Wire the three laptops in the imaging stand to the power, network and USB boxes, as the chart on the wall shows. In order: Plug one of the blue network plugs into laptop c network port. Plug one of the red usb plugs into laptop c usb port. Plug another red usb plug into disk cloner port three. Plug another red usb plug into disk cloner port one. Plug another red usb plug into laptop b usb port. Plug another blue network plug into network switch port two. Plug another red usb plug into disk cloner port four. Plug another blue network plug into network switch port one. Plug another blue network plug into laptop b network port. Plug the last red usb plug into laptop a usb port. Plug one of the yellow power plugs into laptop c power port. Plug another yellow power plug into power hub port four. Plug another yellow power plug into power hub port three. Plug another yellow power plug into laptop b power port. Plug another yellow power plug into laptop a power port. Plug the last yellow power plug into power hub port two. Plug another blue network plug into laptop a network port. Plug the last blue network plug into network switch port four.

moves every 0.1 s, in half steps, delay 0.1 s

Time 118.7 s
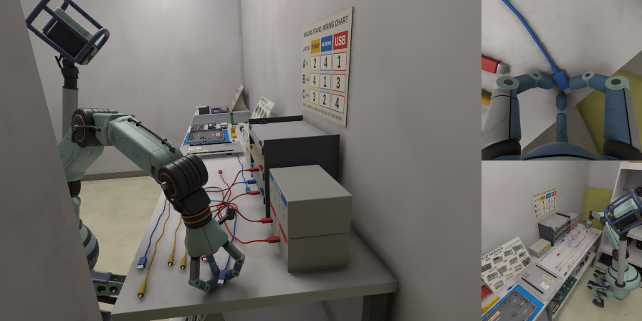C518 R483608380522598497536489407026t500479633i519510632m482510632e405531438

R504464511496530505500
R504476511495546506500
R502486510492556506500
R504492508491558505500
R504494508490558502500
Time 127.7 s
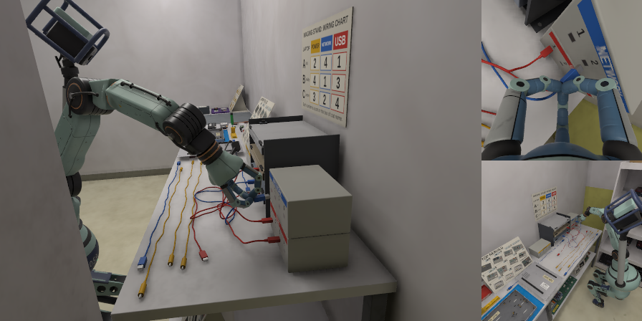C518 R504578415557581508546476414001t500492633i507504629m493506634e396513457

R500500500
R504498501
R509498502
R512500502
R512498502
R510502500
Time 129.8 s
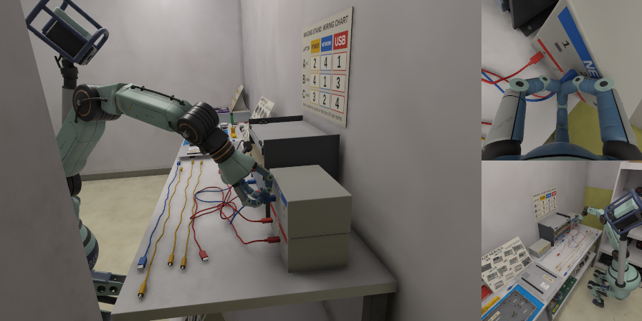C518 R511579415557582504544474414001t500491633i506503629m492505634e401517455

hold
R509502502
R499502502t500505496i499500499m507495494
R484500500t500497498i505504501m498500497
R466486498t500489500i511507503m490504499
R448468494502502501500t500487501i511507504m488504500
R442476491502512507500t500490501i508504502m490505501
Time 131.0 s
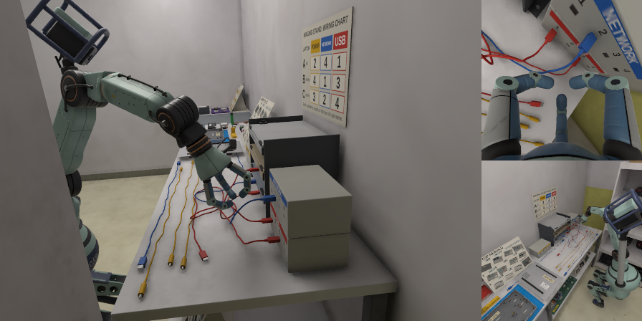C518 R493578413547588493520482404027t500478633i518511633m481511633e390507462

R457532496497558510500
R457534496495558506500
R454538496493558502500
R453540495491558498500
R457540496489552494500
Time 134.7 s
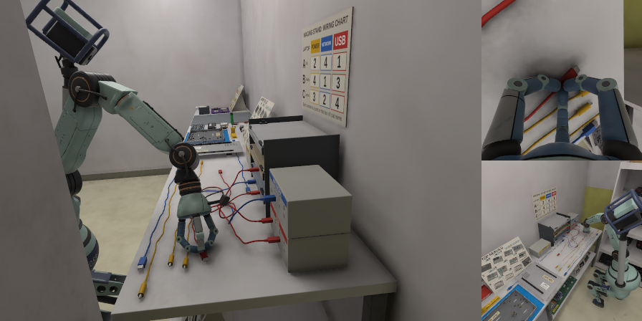C518 R469609407515586452430475433006t500489633i510506633m493506634e393508467

R500496500t500502499i498498498m502497497
R500484500t500505498i495497496m505496495
R500474500t500506497i495498496m506496494
R500468500
R500468503t500505497i496498498m506495495
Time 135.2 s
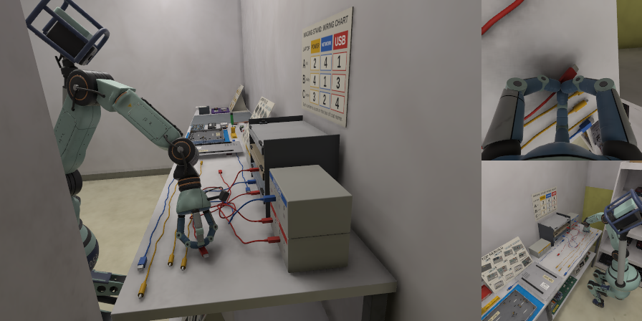C518 R469605407515586452430475433002t500489632i507504631m493505633e392507468

R500480503i496498497m507495494
hold
hold
R508490494500496500500t500505497
R517480488500492500500
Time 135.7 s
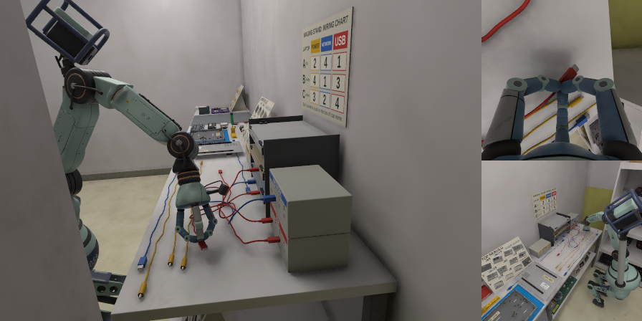C518 R470602407516586452430475433002t500490633i506503631m493505633e390506469

R520476488504486501500
R520476488507480504500
R523474485507474504500
R525474482509468502500
R525474482507466501500
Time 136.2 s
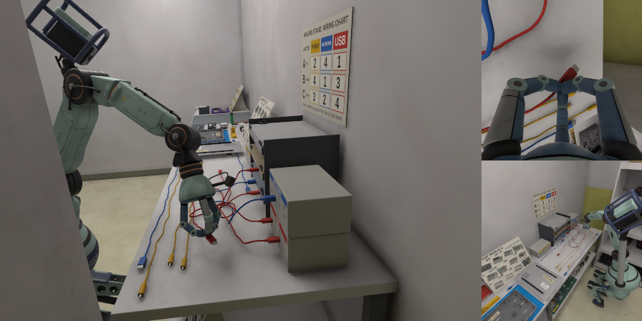C518 R476595404521589460444478420002t500490633i506503631m493505633e390507466

R527476480506466499500
R528482482504464498500
R529486480505464497500
R529492480504464495500
R531496479502464494500
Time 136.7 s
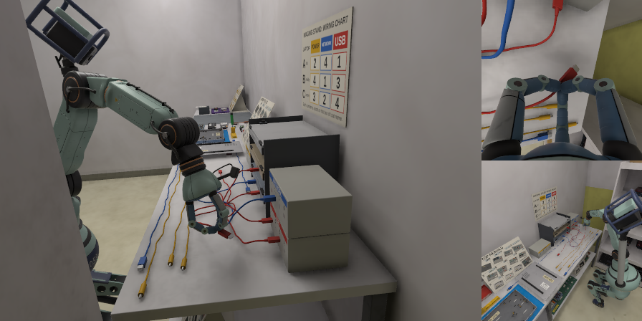C518 R483590399533590473473482405002t500490633i506503631m493505633e392509461

R529504480502464494500
R527510480502464494500
R525516482501464493500
R524518483499466492500
R524520486498466490500
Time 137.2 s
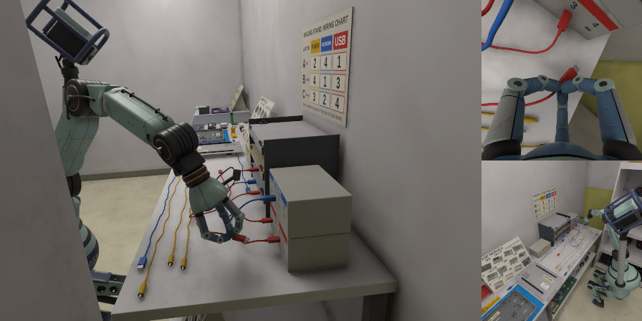C518 R491592395544589488505484401002t500490633i506503630m493505633e396514454

R523520485499466489500
R521520487499468489500
R522518489497472487500
R520514491495476488500
R519514492496478489500
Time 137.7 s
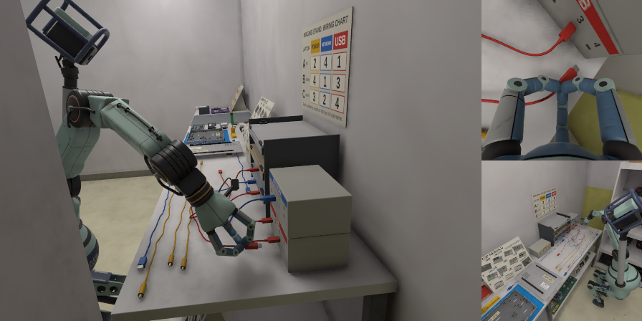C518 R498597392555584500531480407002t500490633i506503630m493505633e399520446

R525512495498482490500
R529512496496486492500
R530510499498492493500
R528506500498496496500
hold
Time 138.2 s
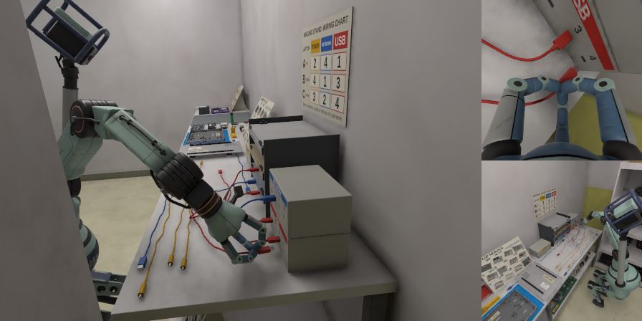C518 R505600391560580506541475412002t500490633i506503630m493505633e403526442

R507500501500500497500
R500500500
hold
hold
R502500501
R506500502
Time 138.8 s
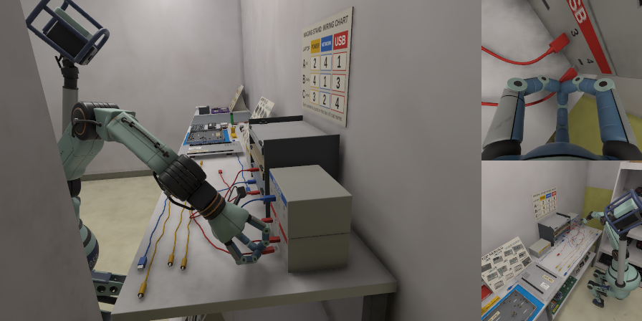C518 R506600391561579505541474412002t500490633i506503630m493505633e404528441

R509500502
R510500503
R510498503
R510500500
R508504499
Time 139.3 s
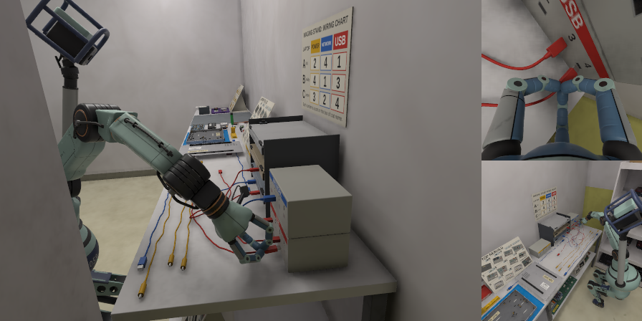C518 R509600391561579505541474412002t500490633i506503630m493505633e405529441

R508508496
R507508495
R505504497499500502500
R506498502
R507494504499502502500
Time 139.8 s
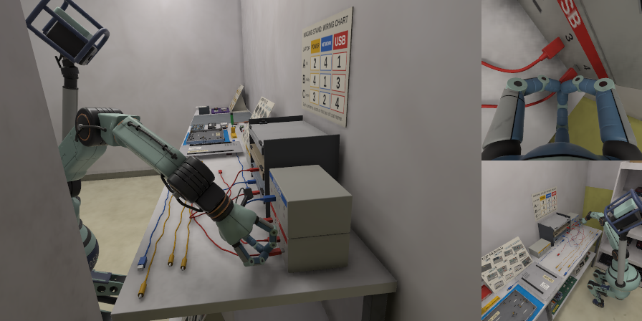C518 R510602391560579505541474413002t500490633i506503630m493505633e406531440

R510496503500504503500
R512498505t500506496i495497497m509494493
R513500503i494497496m510493492
R513500503t500507495i494497496
R516500503
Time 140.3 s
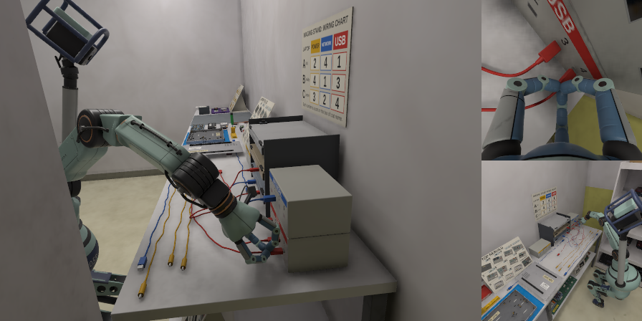C518 R512601391559581504540475412001t500489633i506502630m492505633e407533440

R516500503
hold
hold
R506502502
R493500502t500506496i496499497m509495493
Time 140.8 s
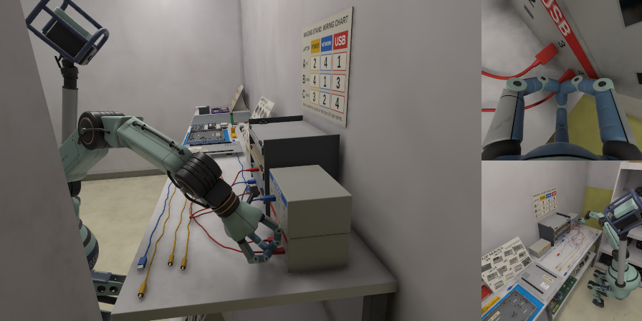C518 R513601391559581504540475412001t500489633i506502630m492504633e408534440

R479496501t500500498i502502500m501499497
R458480497t500494500i508506502m494503499
R446460500499498502500t500491501i510507502m491504500
R445458522493488505500
R448462548485476511500
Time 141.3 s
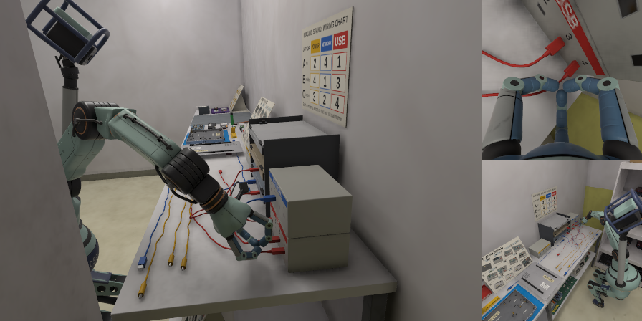C518 R506596391559580504540475412012t500485632i512507631m489506632e403526442

R452468564476466517500
R456472570470456517500
R460478573469452519500
R465482577471450520500
R472484578472448518500
